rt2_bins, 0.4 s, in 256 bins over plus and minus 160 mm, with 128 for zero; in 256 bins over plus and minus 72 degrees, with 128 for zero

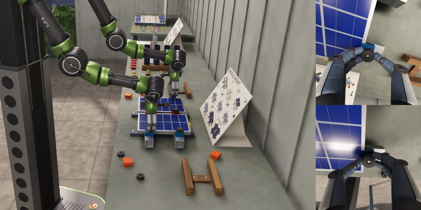R 522 16 100, 0 -2 -100, 49 -87 1, 20, tips 0 -19 144, 12 17 146, -12 19 146. L 508 464 99, 0 -1 -100, -51 86 -1, 20, tips 0 19 145, 12 -19 147, -12 -18 146. Base. Camera 951 -1322 845, -26 88 -41, 95 30 5

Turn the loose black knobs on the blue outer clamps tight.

0 129 128 128 128 128 46 243 128 128 128 128 128 128 128 128 128 129 128 129 128 128 46 244 128 128 128 128 128 128 128 128 128 128 128 128
